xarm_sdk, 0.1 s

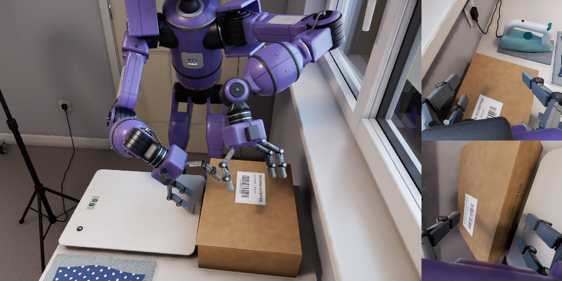R 628 105 882, 1 75 -66, -2 -66 -75, 128. L 703 246 989, 57 28 -77, 48 -88 4, 128. Camera 1334 180 1585, -81 -7 -59, -9 100 1
right.set_servo_cartesian([627.7, 105.1, 882.4, -131.2, 0.3, -1.4])
right.set_gripper_position(850)
left.set_servo_cartesian([703.5, 245.6, 989.3, 177.1, -39.4, 30.2])
left.set_gripper_position(850)

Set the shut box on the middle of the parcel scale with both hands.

right.set_servo_cartesian([627.5, 107.2, 881.4, -131.2, 0.4, -1.4])
left.set_servo_cartesian([703.8, 252.8, 981.3, 177.0, -39.5, 30.2])
